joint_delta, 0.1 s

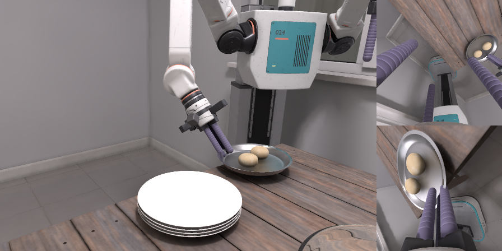R joints 149 31 -30 125 -117 40 42, 484 -374 28, 44 47 -77, 37 -87 -32, 12. L joints 138 -12 32 59 16 -95 63, 657 -74 300, 0 0 -100, 0 -100 0, 116. Torso joints 637. Camera 1183 -636 332, -93 20 -30, 21 98 3

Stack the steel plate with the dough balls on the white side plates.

R509495491498484520508488
